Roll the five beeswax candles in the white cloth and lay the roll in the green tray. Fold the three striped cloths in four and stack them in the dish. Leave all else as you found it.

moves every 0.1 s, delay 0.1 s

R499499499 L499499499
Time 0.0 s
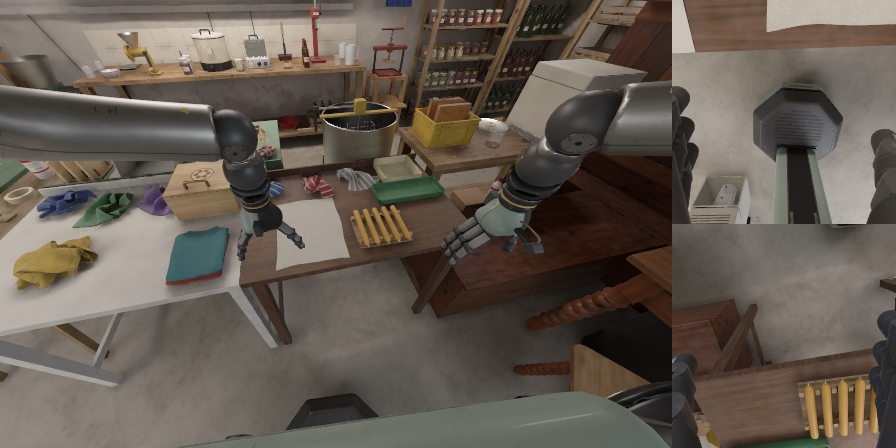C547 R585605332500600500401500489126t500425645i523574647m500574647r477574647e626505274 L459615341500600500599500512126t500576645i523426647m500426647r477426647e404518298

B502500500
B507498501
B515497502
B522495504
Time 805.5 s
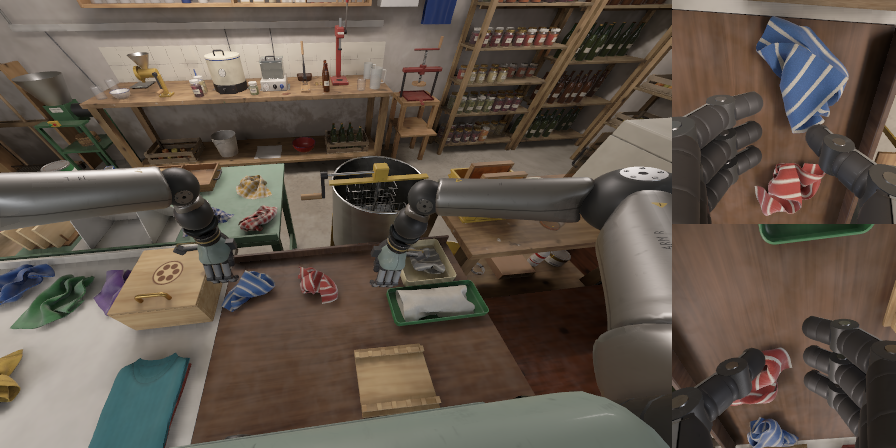C547 R533651342479598498511500401028t500477645i523522646m500522646r477522646e609553313 L421644342499600500488500599032t500526645i523476647m500476647r477476646e383538289

R499499498
hold
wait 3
R500500500
hold
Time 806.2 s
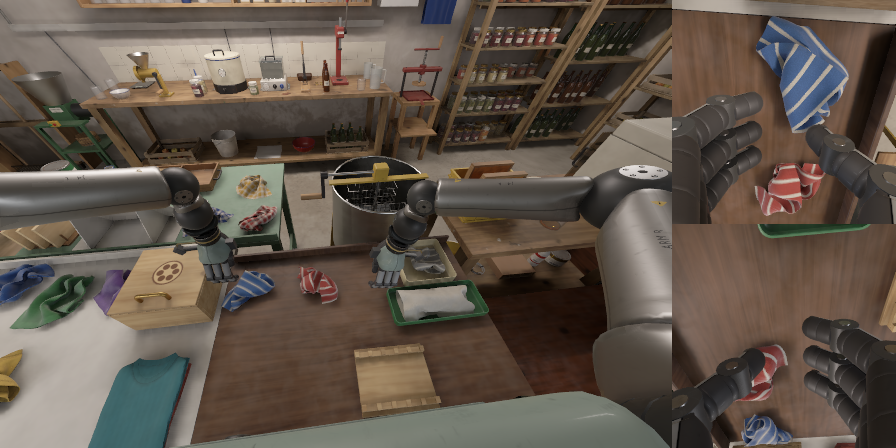C547 R532651341479598497512500401028t500477645i523522646m500522646r477522646e609553313 L421644342499600500488500599032t500526645i523476647m500476647r477476646e383537289

hold
hold
R501499498500500502500t500501499 L505500500t500503500i500497500m500497500r500497500
R501498497500500504500t500505499i500498500m500498500r500499500 L510500502499501499500
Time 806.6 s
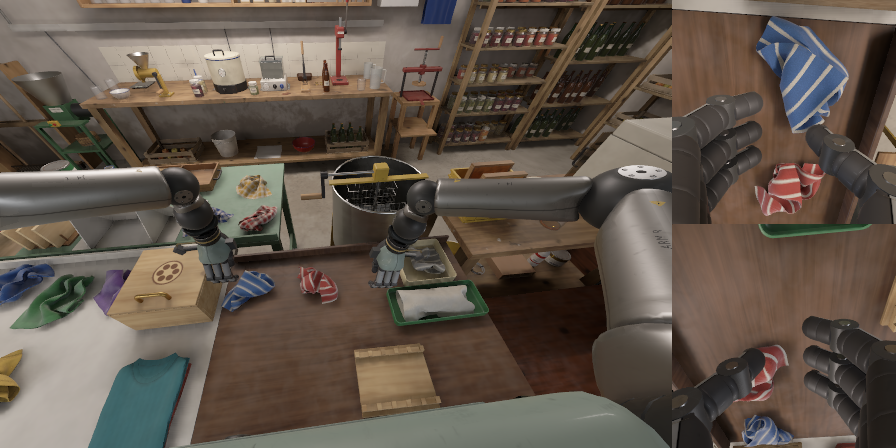C547 R532651342478598497512500401028t500477645i523522646m500522646r477522646e610553313 L421644342499600500488500599033t500526645i523476647m500476647r477476646e383538289

R501497495500500506500t500501500i500501500m500501500r500501500 L516501504499503500500r500497500
R501496493499500508500t500503499i500499500m500499500r500499500 L521502505499504500500
R501496491499500510500t500498500 L525502506498505500500
R501496491499500511500 L528502507498505500500
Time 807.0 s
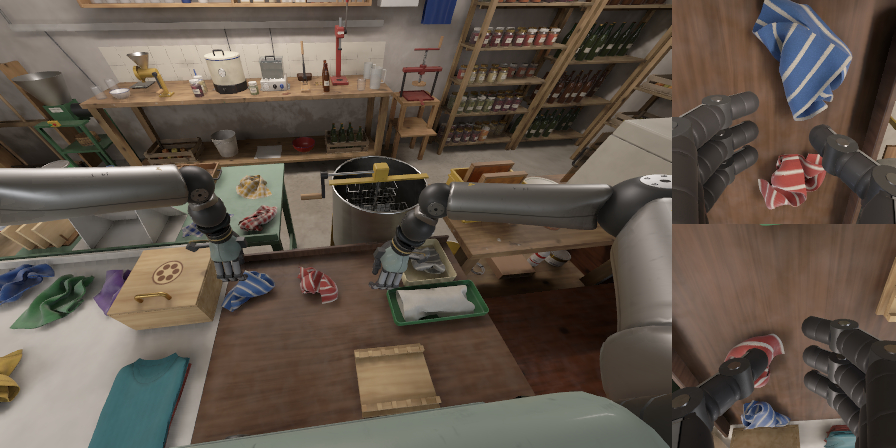C547 R532650339467594496512500401025t500479644i523521646m500521646r477521646e617555307 L430645345500600497494503600037t500528645i523473647m500473647r477473647e390538295

R501495491499500512500 L529503507498505500500
R500495491499500512500 L529503508498505500500
R500496490499500512500 L529502508499505499500
R500496490499500512500 L529503508499505499500
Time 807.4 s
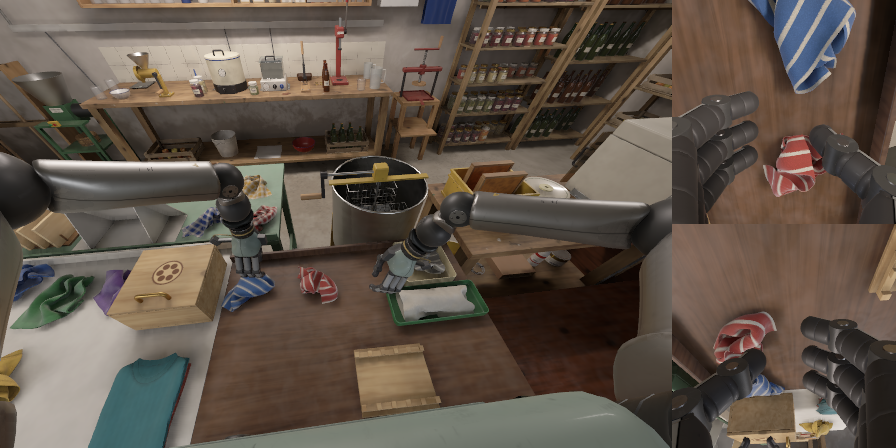C547 R532648336451587495512500401026t500477644i523521646m500521646r477521646e625557299 L443646349500600494502506600038t500528645i523473647m500473647r477473647e400540302

R500495490498500512500 L528503507498505500500e531503516
R499495491498500512500 L528503507498506500500e533502515
R499496492499500511500 L528504508498506500500
R499496492499500512500 L528505508498506500500
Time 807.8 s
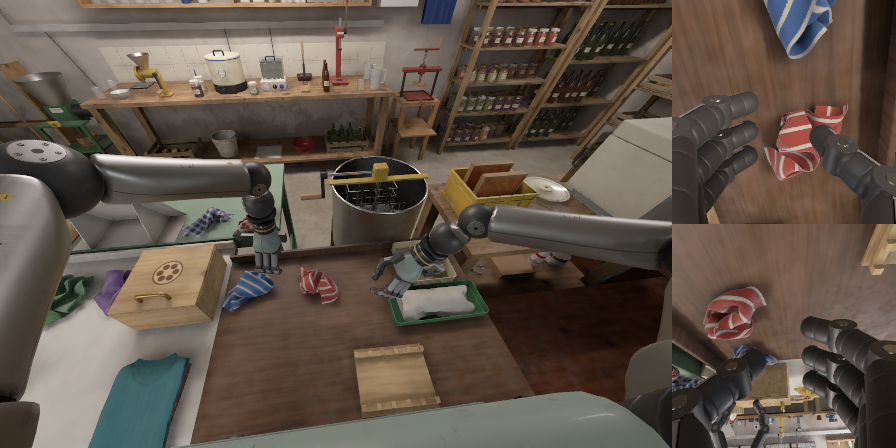C547 R532646332436577492512500401026t500477644i523521646m500521646r477521646e630560292 L455648353499600491510509599038t500528645i523473647m500473647r477473647e413542309

R498496491499500513500 L527507507498506500500
R498497490499500513500 L526511507497507500500
R497497490499500513500 L525513507497508501500
R497497491499500513500 L524515507496508501500
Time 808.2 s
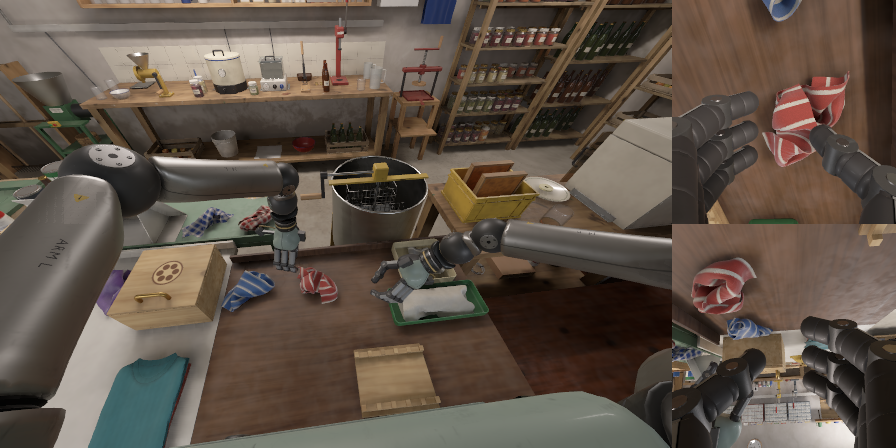C547 R531645328423563491512500401026t500477644i523521646m500521646r477521646e634562285 L467653357497599486521514597038t500528645i523473647m500473647r477473647e429546313

R497497491498500513500 L523516507496508501500
R496497491498500513500 L523517507496508501500
R496497492499500513500 L523517506496508501500
R496497491499500513500 L522517506497508501500
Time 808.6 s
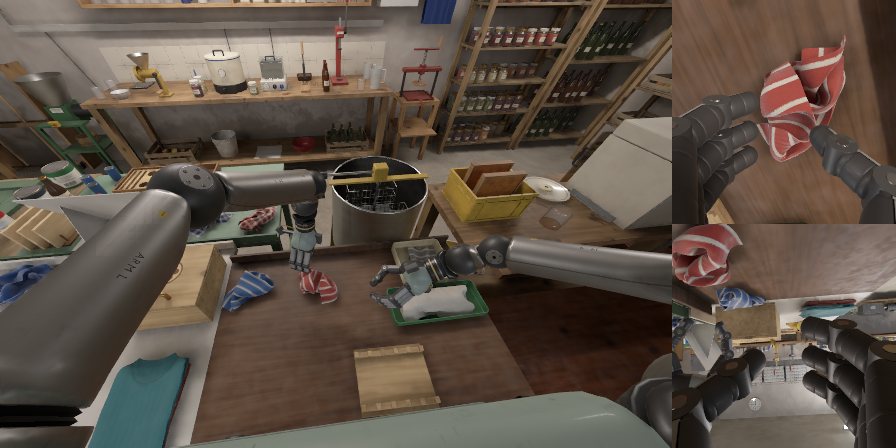C547 R529643325412546489512500401026t500477644i523521646m500521646r477521646e635565282 L478661360493598480532521592038t500528645i523473647m500473647r477473647e452556314

R496497492499500512500 L519514505498507501500
R496497493499500510500 L513507503499505501500
L505501501e522515491
R498499498
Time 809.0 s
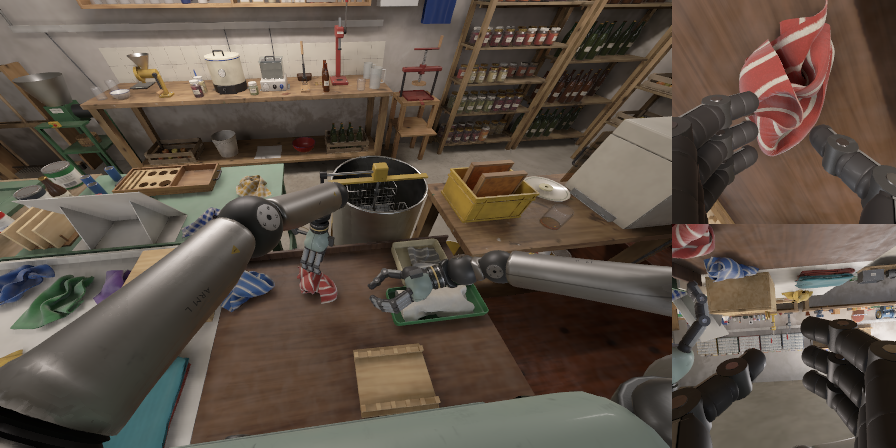C547 R528642323406533489512500401026t500477644i523521646m500521646r477521646e635568281 L484665363490597478539524589038t500528645i523473647m500473647r477473647e468566310

R498499499500500500500
hold
hold
hold
